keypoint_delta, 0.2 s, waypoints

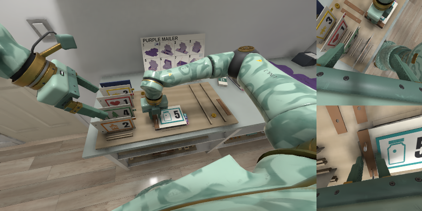R -16 447 291, 1 100 -1, 98 -1 19, 29. L -183 239 211, 40 88 24, 51 0 -86, 110. Base. Head -21 51. Camera 505, 0 78 63, 100 0 0

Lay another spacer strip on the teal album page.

R500499500493499498506499500 L500500500 B500500500
